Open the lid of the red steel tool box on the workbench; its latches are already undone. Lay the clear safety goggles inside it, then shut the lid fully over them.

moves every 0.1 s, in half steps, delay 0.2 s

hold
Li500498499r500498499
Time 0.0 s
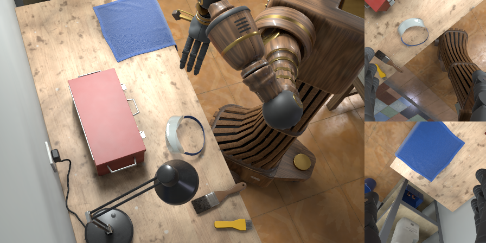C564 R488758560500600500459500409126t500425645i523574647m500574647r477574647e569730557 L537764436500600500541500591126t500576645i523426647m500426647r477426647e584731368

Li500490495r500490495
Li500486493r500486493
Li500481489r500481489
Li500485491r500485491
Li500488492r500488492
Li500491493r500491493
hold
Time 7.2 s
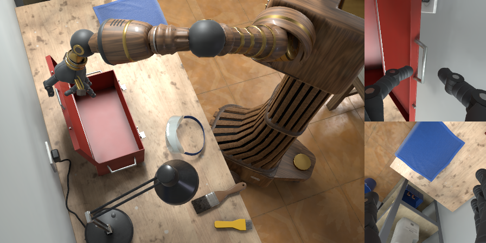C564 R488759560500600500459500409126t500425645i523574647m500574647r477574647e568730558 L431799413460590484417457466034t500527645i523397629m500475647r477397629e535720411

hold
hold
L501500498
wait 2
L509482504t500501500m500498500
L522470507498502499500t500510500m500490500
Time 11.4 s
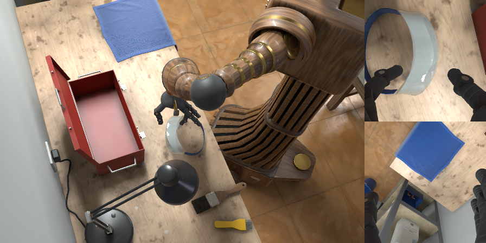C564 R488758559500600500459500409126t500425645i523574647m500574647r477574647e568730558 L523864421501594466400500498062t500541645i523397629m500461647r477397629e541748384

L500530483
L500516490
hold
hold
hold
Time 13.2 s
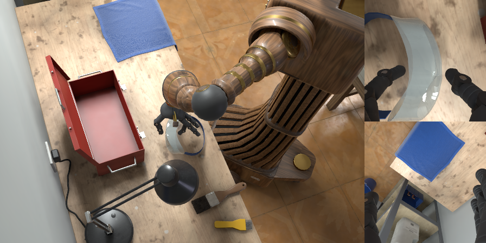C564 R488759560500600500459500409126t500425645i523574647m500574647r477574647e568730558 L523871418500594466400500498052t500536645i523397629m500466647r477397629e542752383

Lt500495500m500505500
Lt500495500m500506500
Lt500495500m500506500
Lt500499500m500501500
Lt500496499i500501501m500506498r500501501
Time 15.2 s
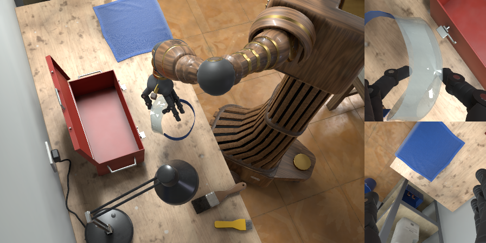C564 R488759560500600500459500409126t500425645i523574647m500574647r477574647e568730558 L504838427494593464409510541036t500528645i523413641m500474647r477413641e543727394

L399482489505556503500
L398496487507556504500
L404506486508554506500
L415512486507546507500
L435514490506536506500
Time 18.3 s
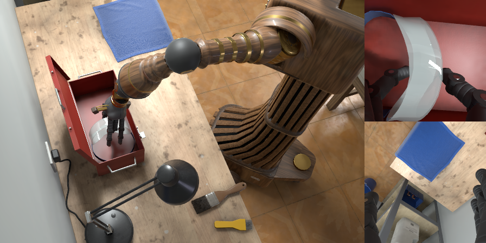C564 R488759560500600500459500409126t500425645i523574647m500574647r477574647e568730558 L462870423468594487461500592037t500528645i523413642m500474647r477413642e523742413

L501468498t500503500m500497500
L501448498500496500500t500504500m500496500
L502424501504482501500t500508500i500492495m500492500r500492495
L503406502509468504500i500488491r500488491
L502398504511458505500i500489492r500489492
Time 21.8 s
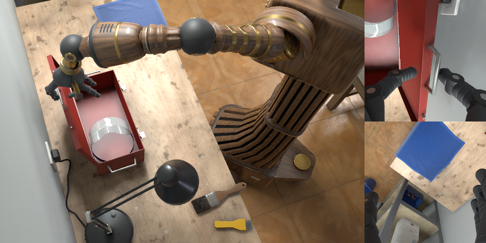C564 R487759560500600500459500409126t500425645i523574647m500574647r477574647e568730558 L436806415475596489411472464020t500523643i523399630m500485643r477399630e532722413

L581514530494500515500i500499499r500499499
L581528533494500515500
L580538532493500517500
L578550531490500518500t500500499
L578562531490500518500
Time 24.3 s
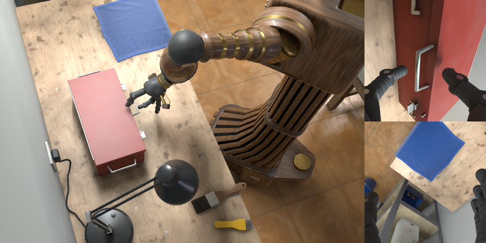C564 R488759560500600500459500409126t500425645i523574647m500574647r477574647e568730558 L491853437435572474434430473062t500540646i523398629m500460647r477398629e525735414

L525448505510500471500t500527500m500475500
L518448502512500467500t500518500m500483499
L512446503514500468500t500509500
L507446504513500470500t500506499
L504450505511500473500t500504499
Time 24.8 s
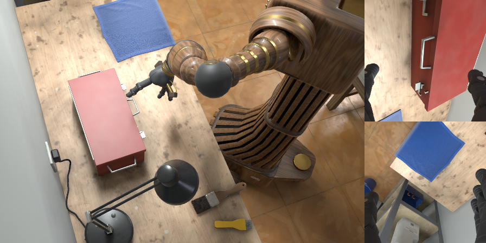C564 R488758559500600500459500409126t500425645i523574647m500574647r477574647e568730558 L499839440455587482419451467126t500572646i523398629m500427647r477398629e546737384

L504462505506500480500m500499500
L503474502503500488500
L501486498502500494500
hold
hold
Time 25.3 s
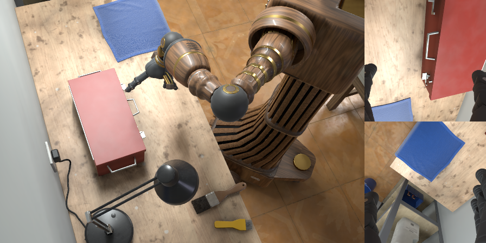C564 R488759560500600500459500409126t500425645i523574647m500574647r477574647e568730558 L500830441470595488412468465126t500576645i523398629m500426646r477398629e553743377

hold
hold
hold
hold
hold
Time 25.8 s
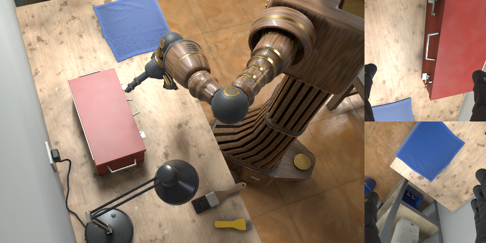C564 R488759560500600500459500409126t500425645i523574647m500574647r477574647e568730558 L500830441470595488412468464126t500576645i523398629m500426646r477398629e553743377

hold
hold
hold
hold
hold
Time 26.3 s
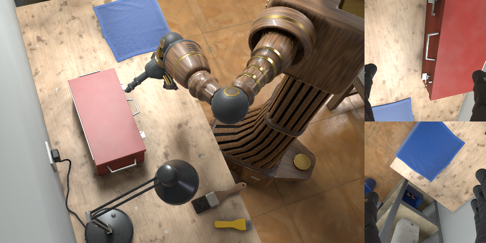C564 R488759560500600500459500409126t500425645i523574647m500574647r477574647e568730558 L500830441470595488412467464126t500576645i523398629m500426646r477398629e553743377

hold
hold
hold
hold
hold
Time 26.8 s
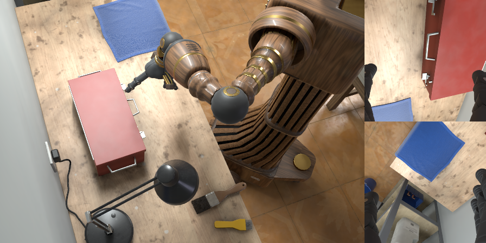C564 R488759560500600500459500409126t500425645i523574647m500574647r477574647e568730558 L500830441470595488412467464126t500576645i523398629m500426646r477398629e553743377

done
